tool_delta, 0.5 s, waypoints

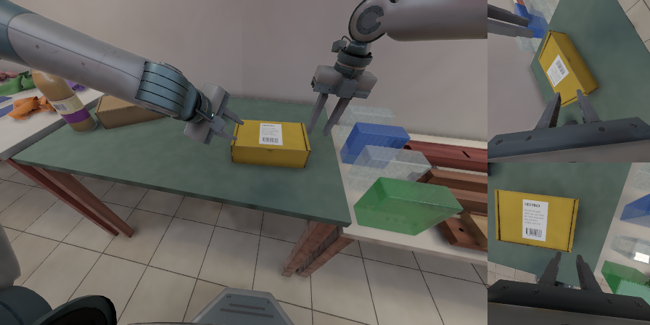R 223 303 428, -9 100 2, 99 9 -11, 38. L -25 307 436, 42 70 57, -42 71 -57, 40. Base. Head 6 46. Camera 469, 0 72 69, 100 0 0

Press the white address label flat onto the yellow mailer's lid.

R461626479489499500512 L500500500500500500500 B500500500 E500500
